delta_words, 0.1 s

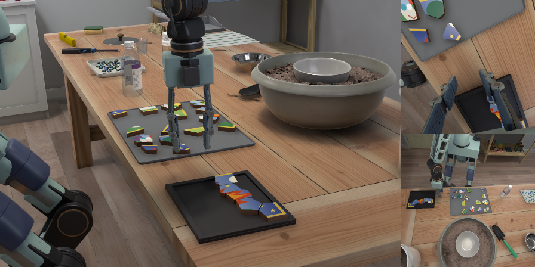R -32 437 1082, 1 100 -1, 99 -1 16, 51. Base. Camera 510, -1 37 93, 100 3 0

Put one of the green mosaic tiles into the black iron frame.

R left 21 up 1 away 32 ccw 17
